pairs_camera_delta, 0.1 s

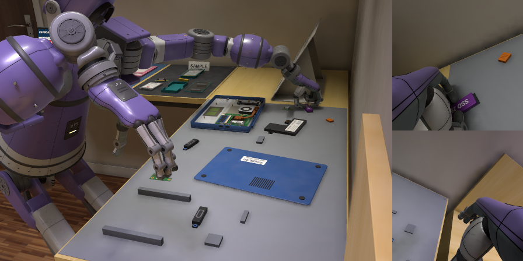R -89 46 651, 5 92 39, 82 18 -54, 96, tips 15 -12 123, 21 106 124, 4 106 125, -13 107 122. L 412 -82 1437, 5 92 40, -100 6 -1, 9, tips 17 -29 106, 18 -62 108, 7 -44 73, -10 -40 64. Base. Camera 514, -5 -92 -39

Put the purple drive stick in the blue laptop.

R: position x=+0 y=+0 z=+0 | L: position x=+0 y=-8 z=-4 grip=-9 thumb thumb_x=+1 thumb_y=-4 thumb_z=-2 index index_x=+1 index_y=+6 index_z=-2 middle middle_x=+0 middle_y=+0 middle_z=-3 ring ring_x=+0 ring_y=+0 ring_z=-3
